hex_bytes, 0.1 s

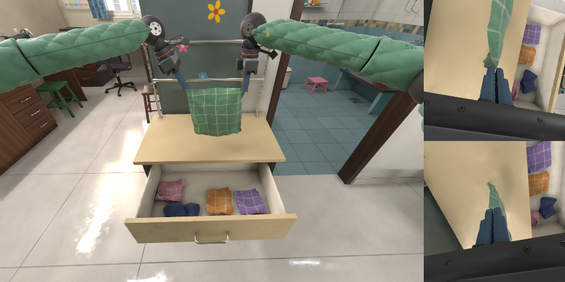R 138 284 686, -1 100 0, 2 0 -100, 2. L -109 270 679, 44 90 0, 3 -2 -100, 2. Base. Head 0 39. Camera 1366, 0 64 77, 100 0 0

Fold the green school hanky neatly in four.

7FE7758198278007FEFD67FE77A7FE80C80280EF62800800800800800
